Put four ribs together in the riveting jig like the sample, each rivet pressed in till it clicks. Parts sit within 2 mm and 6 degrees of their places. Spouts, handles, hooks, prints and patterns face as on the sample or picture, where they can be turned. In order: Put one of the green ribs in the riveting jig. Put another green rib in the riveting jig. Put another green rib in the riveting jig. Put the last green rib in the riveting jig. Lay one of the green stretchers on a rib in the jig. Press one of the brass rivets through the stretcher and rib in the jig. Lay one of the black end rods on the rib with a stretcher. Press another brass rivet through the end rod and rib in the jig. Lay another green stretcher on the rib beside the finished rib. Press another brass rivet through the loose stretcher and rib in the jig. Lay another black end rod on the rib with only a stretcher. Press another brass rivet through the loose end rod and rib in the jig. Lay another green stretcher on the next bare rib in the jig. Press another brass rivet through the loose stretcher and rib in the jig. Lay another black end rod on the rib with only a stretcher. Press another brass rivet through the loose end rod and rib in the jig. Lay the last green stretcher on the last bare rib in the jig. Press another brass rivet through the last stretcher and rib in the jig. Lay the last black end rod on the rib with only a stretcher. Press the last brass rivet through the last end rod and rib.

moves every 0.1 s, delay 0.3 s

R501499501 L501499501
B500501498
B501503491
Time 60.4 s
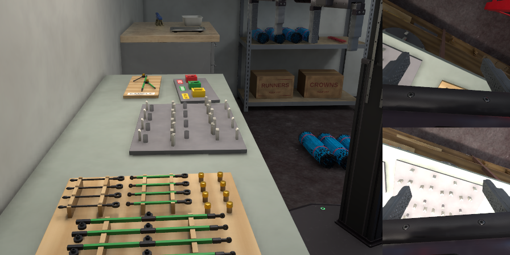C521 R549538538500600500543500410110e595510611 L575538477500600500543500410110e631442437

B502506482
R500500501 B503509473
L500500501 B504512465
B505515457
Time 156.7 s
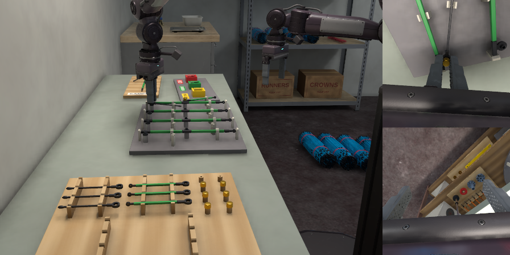C521 R570589603500600500438500421110e654540568 L465595559500600500470500405010e498492502

L501509499
hold
hold
L501506499
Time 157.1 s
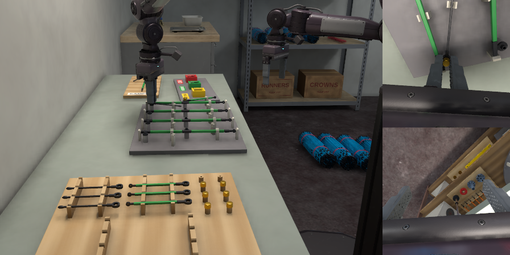C521 R570589603500600500438500421110e653540568 L465595559500600500470500405010e499492503

L501503499
L501501499
L501500499e499497503
L502499499
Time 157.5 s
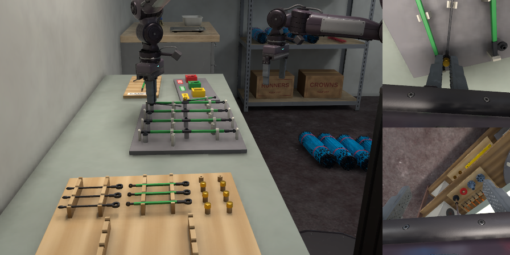C521 R570589603500600500438500421110e653540568 L465595559500600500470500405010e499492503

hold
hold
L501499500500500500510
L501499500500500500508
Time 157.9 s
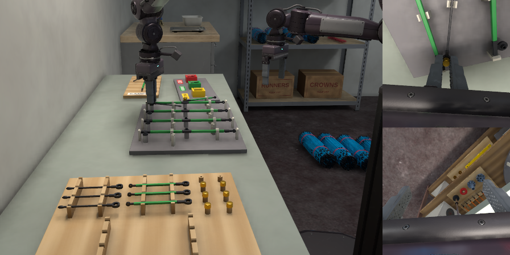C521 R570589603500600500438500422110e654540568 L465595559500600500470500405010e498491502

hold
hold
hold
hold
hold
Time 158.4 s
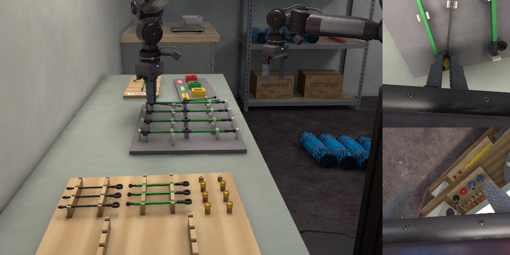C521 R570589603500600500438500421110e654540568 L465595559500600500470500405020e498491502

L502496499
L502492499
L501487499
L501485497
L503487488500499500500
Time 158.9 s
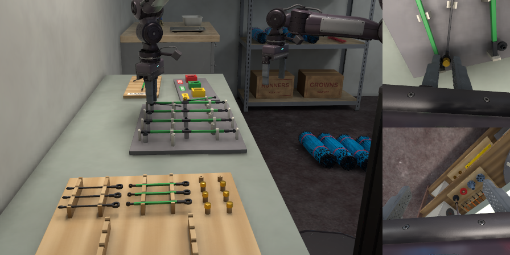C521 R570589603500600500438500421110e654540568 L465594559500600500470500405018e498490501

L505490476500498500500
L506494460500496500500
L508498447500495500500
L509500440500495500500
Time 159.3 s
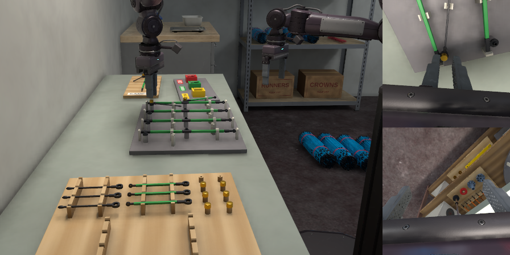C521 R570589603500600500438500421110e654540568 L465589555500600500471500404018e496488493

L510500439500495500500
L510499439500495500500e509487450
L510499439500495500500
L510499440500495499500
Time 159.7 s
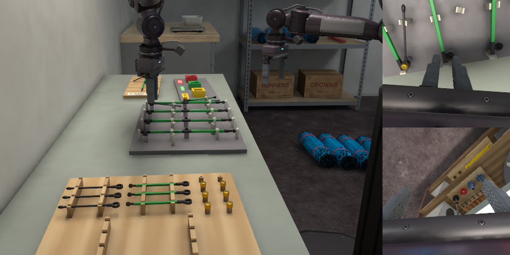C521 R570589603500600500438500421110e654540568 L468588532499600500478500403018e497485468

L509500439500495499500
L509499439500495500500
L510499439500495500500
L510499439499495500500
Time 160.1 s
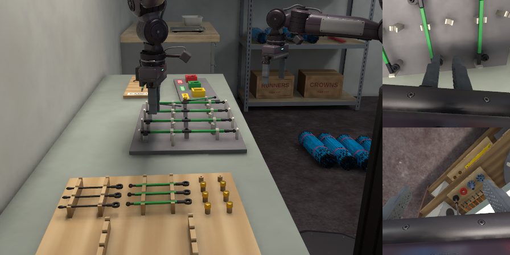C521 R570589603500600500438500421110e653540568 L473588505500600500485500401018e505479447

L510499440499495500500
L510499440500494500500
L509499439500494500500
L509499439500495500500
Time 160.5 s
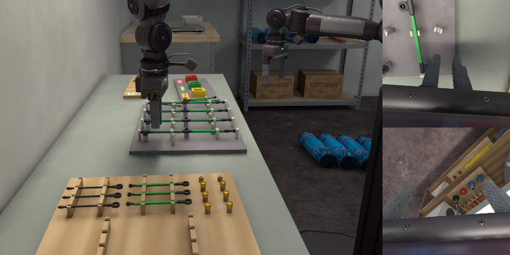C521 R570589603500600500438500421110e653540568 L476588477500600500493500400018e516471432

L509499439500495500500
L509500440500495500500
L509501445500496501500e515492491
L508505457500496501500
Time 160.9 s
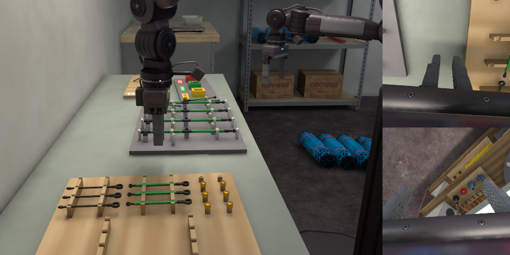C521 R570589603500600500438500421110e653540568 L480588450500600500502500400018e526463424

L505507471500497500500
L503509484
L501509495
L501506500
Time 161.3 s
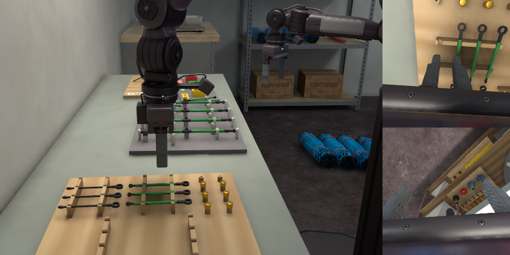C521 R570589603500600500438500421110e653540568 L484590428500600500508500400018e530461421

L502502500
L502500501
hold
hold
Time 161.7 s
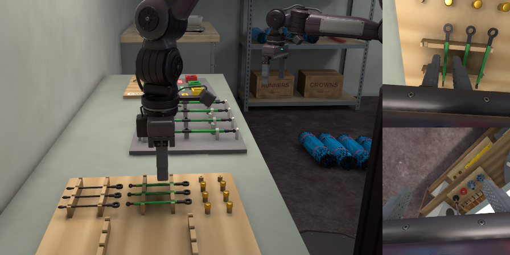C521 R570589603500600500438500421110e653540568 L484594426500600500509500400018e528463422

hold
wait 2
L501499501
hold
hold
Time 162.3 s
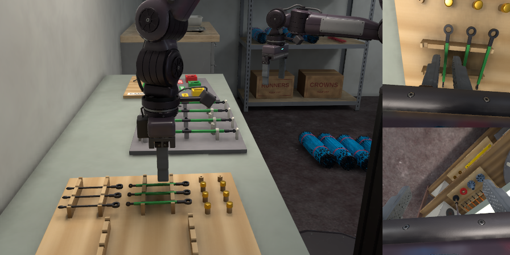C521 R570589603500600500438500421110e653540568 L484594426500600500509500400018e528463422

hold
L501502500
L501505500
L502508500
L502509500
L501507500
L501504500
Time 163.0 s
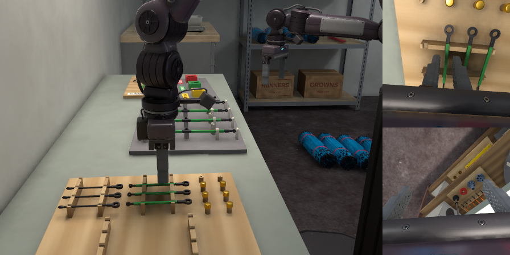C521 R570589603500600500438500421110e653540568 L484596426500600500509500400018e527464423

L501501500
L501500500
hold
L501499500500500500482
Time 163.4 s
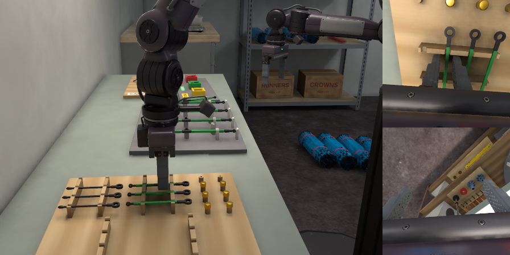C521 R570589603500600500438500421110e653540568 L484599426500600500509500400018e525465424

hold
hold
hold
hold
hold
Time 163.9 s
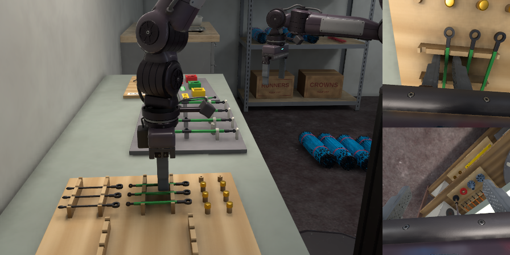C521 R570589603500600500438500421110e653540568 L484599426500600500509500400018e525465424

hold
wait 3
L502494500
L502488500
L501481501
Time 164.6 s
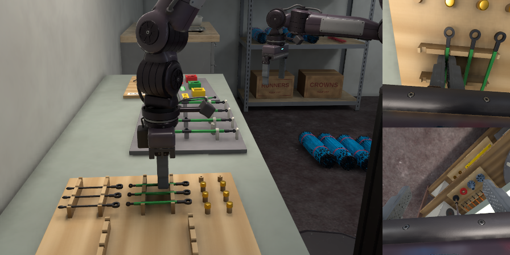C521 R570589603500600500438500421110e653540568 L484599426500600500509500400004e525465424

L501478503500502500500
L503481511500508500500
L505486522500514500500
L507493536500523500500
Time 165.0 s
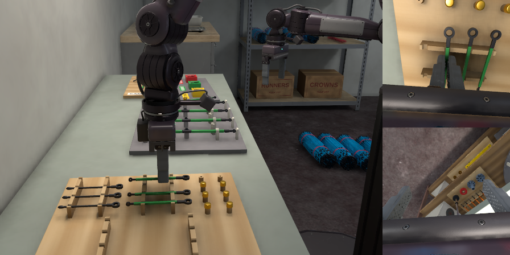C521 R570589603500600500438500421110e653540568 L484593426500600500508500400004e529462422

L509498547500532500500
L509499554500536500500
L510499556500537500500
L511500557500537500500
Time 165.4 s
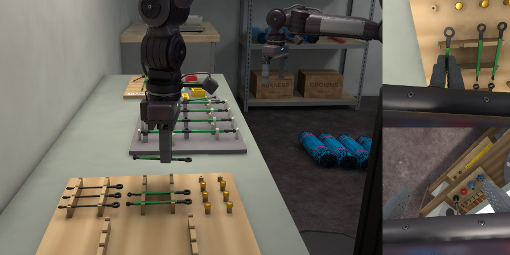C521 R570589603500600500438500421110e653540568 L486588438500600500480500402004e530460422

L510500556500537500500
L510499556500538500500
L510499556500537500500
L509499557500537500500
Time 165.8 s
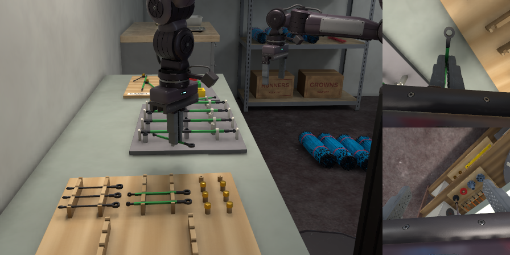C521 R570589603500600500438500421110e653540568 L490588463500600500430500429004e523465426

L510499557500538500500
L511499556500538500500e475521531
L510499556500537501500e475520536
L509499556500537501500e476519540
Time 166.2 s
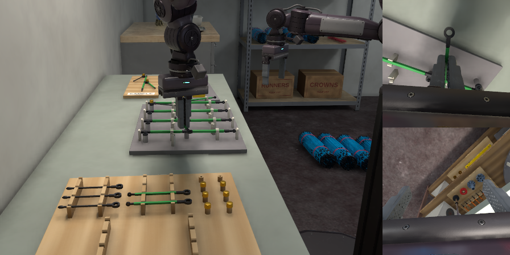C521 R570589603500600500438500421110e653540568 L493588488500600500402500479004e513475435

L510500556500537500500e478519544
L510499556500537500500e480515547
L510499556500537500500
L510500555500536500500
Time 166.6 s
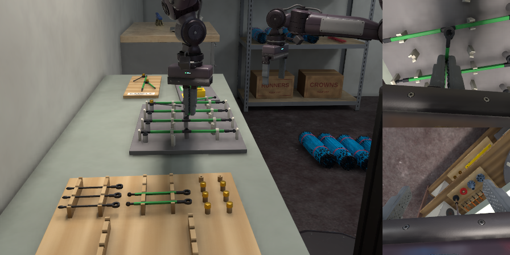C521 R570589603500600500438500421110e653540568 L497588513500600500407500537004e503483452

L510502551500534500500
L508505539500527500500
L505509527501518500500
L503510514501509500500
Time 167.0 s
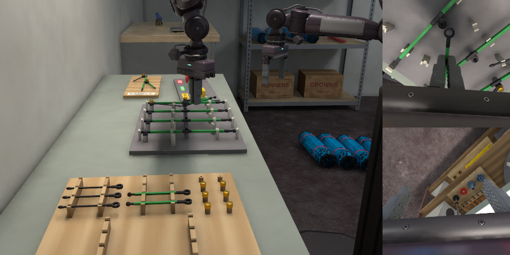C521 R570589603500600500438500421110e653540568 L501589538500600500441500581004e497489474

L502510503500503500500
L501507500
L500503500
hold
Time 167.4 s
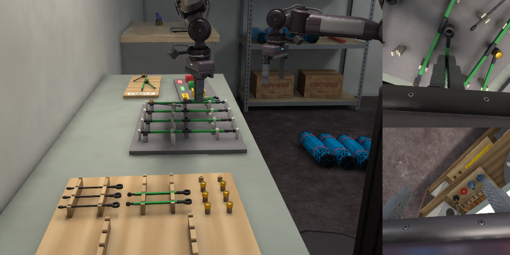C521 R570589603500600500438500421110e654540568 L502593548500600500462500592004e497492483

hold
hold
hold
L501500499
hold
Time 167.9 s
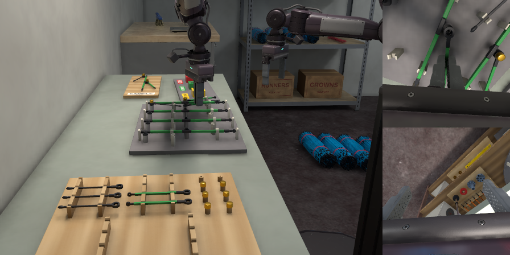C521 R570589603500600500438500421110e653540568 L502594548500600500462500592004e497492483

L501499499
L501499499
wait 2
L501501500
L501503499
L501504499
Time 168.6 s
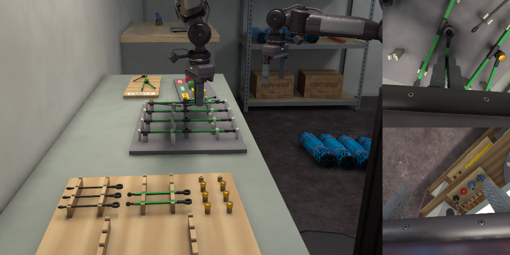C521 R570589603500600500438500421110e653540568 L502595548500600500462500592004e497492483

L501505500
L501504500
L501502500
hold
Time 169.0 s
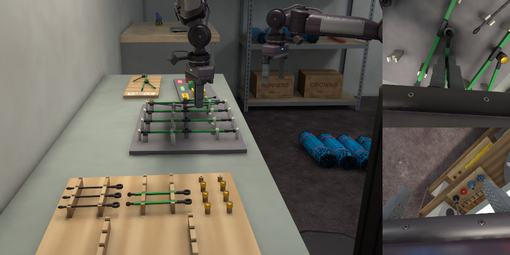C521 R570589603500600500438500421110e653540568 L502597548500600500462500592004e497493483

L501500500
hold
hold
L501500500500500500510
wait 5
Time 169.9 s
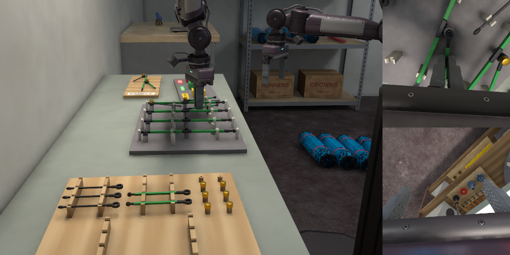C521 R570589603500600500438500421110e653540568 L502597548500600500462500592004e497493483

L501497500
L501493500
L501487499
L501481499
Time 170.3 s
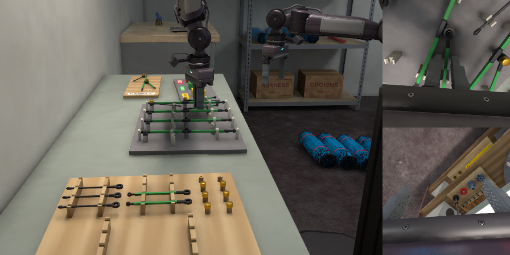C521 R570589603500600500438500421110e653540568 L502598548500600500462500592014e497493483

L501481493500499501510e497489492
L501486482500496501500e498489483
L501492468500493500500
L501496453500489499500
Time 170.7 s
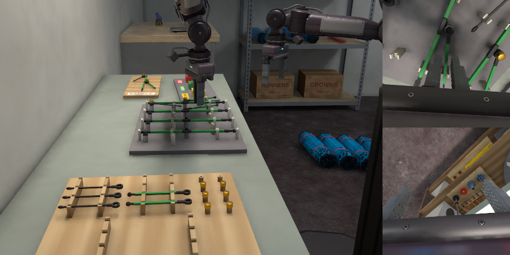C521 R570589603500600500438500421110e653540568 L502591548500600500462500592014e496490480

L501499443500487500500
L502500439500486500500
L502499439500486500500
L501499439500486500500
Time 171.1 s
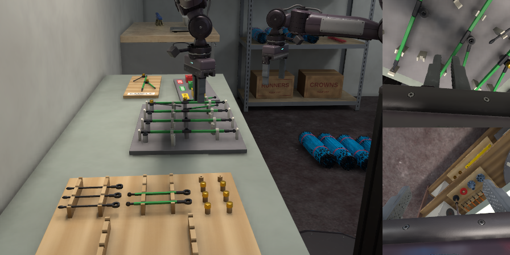C521 R570589603500600500438500421110e653540568 L502588531500600500450500586024e499485462

L501500439500486500500
L502500439500486500500
L502499439500486500500
L501499439500486500500
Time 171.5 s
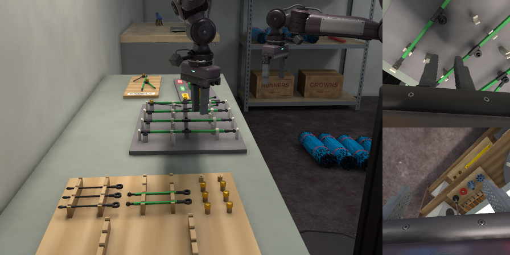C521 R570589603500600500438500421110e653540568 L503588504500600500432500573024e510477439

L501499439500486500500
L501499439500486500500e530478479
L502499439500486500500e529480483
L501499439500486500500e526481487
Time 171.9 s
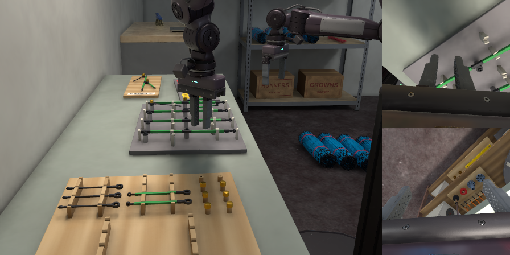C521 R570589603500600500438500421110e653540568 L503588476500600500418500557024e524465425

L502500439500486500500e523485490
L502501442500486500500
L501503451500489500500
L501507463499492500500
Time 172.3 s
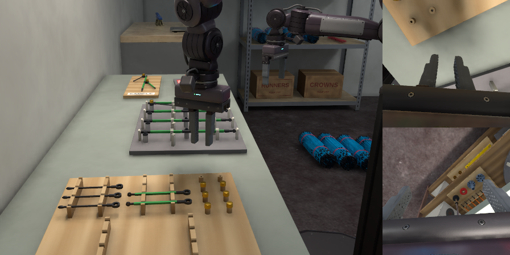C521 R570589603500600500438500421110e653540568 L503588449500600500407500538024e536457419

L501510478499495501500
L501511491
L501508498500499500500
L501504500
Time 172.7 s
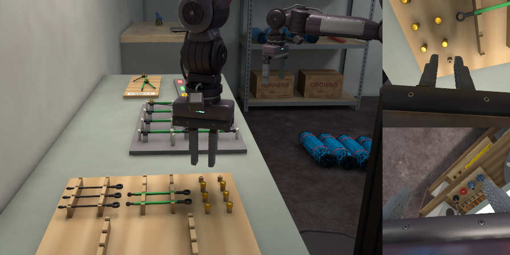C521 R570589603500600500438500421110e653540568 L504591429500600500403500523024e538456418

L502502500
hold
hold
hold
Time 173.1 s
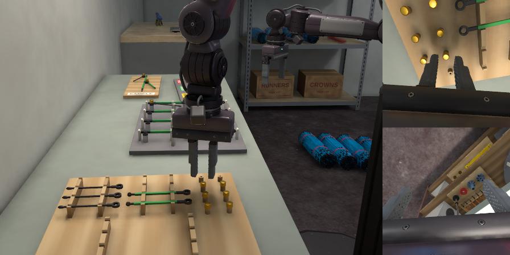C521 R570589603500600500438500421110e653540568 L503594428500600500402500522024e536457419

hold
hold
L501499501
L501499502
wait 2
L501499500
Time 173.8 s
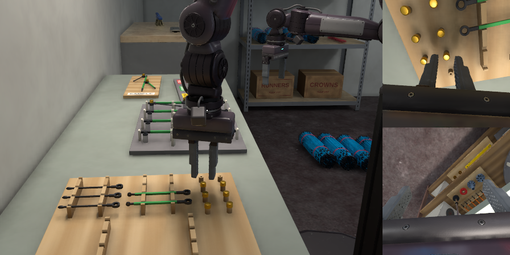C521 R570589603500600500438500421110e653540568 L504595428500600500402500522024e536457419

hold
L501501500
L501505500
L501508500
L501510499
L501508499
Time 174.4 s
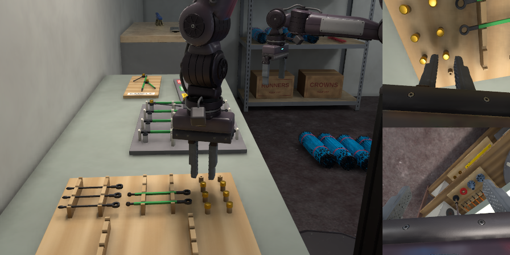C521 R570589603500600500438500421110e653540568 L504596429500600500402500522024e535458419

L501504500
hold
hold
L502499500500500500476
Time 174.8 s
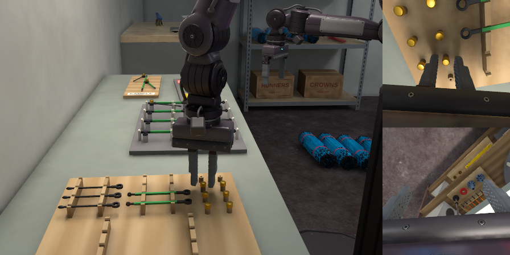C521 R570589603500600500438500421110e653540568 L503599428500600500402500522024e532460420

hold
hold
hold
hold
hold
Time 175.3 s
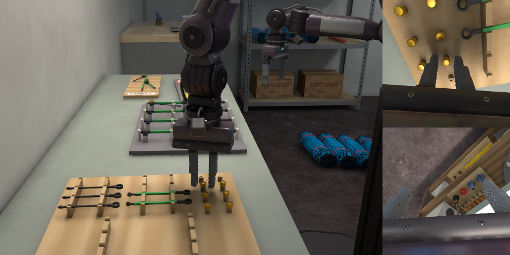C521 R570589603500600500438500421110e653540568 L504600428500600500402500522013e532460420

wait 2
L501494500
L501488500
L501481501
L501476503
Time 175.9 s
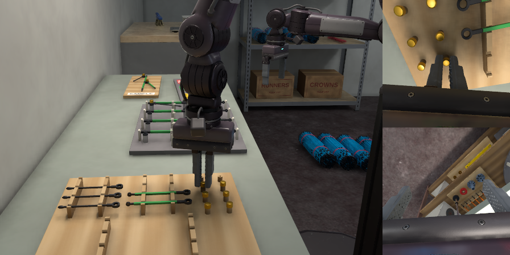C521 R570589603500600500438500421110e653540568 L504599428500600500402500522009e533460420

L501479511500497500500
L500485523500494500500e508499497
L497493538500491500500
L495498551500488500500
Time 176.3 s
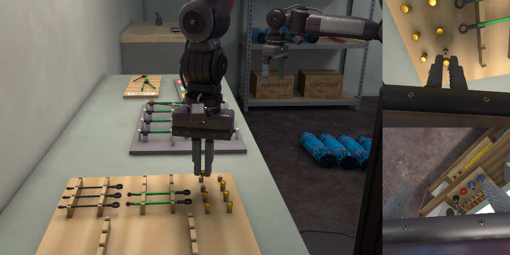C521 R570589603500600500438500421110e653540568 L503591429500600500402500521009e538455418

L495499557500487500500
L495499559500486500500
L496499559500486500500
L497500560500486500500
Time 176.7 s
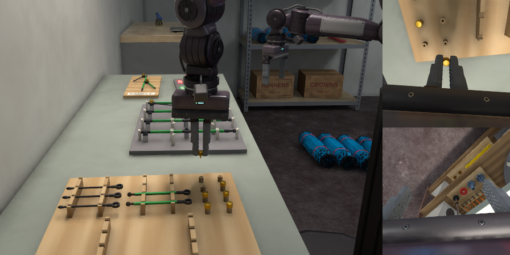C521 R570589603500600500438500421110e653540568 L502588448500600500400500506009e534459419

L496499560500486500500
L495499559500486500500
L495500559500486500500
L496499559500485500500e467519538
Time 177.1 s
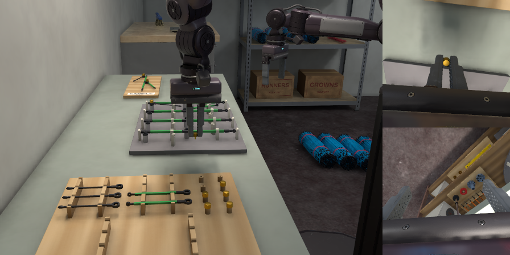C521 R570589603500600500438500421110e653540568 L499588474500600500401500484009e521469427

L496499559500485501500e469517542
L496499559500486501500e472517545
L497499559500486500500e476517548
L496499559500485500500e480516550
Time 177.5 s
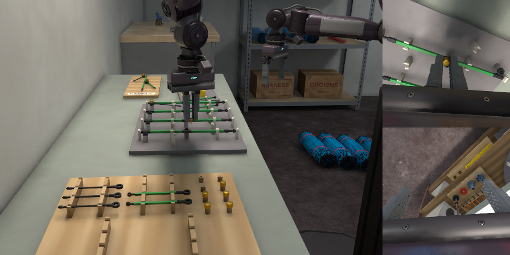C521 R570589603500600500438500421110e653540568 L496588501500600500407500463009e507477443

L496500558501486500500e485515551
L496499554501487501500e490514548
L498499542500490500500e494510538
L499500528500493500500e497506528
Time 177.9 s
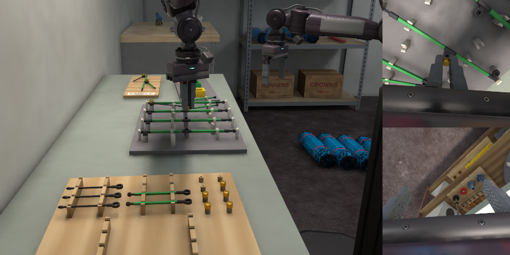C521 R570589603500600500438500421110e653540568 L494589527500600499417500444009e497485465

L499501515
hold
hold
L501500499
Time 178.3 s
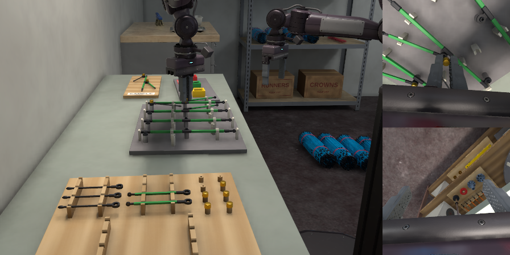C521 R570589603500600500438500421110e654540568 L492589544500600500426500433009e496488478

L501500500500499500500
hold
hold
hold
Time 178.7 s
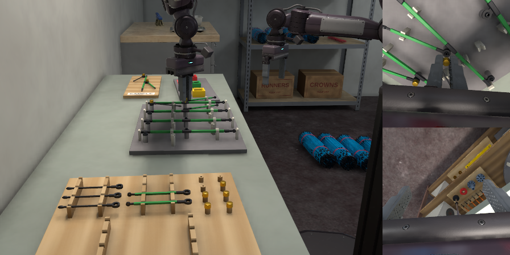C521 R570589603500600500438500421110e654540568 L492589544500600500426500433009e496488478

hold
hold
L501499499
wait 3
L502501500
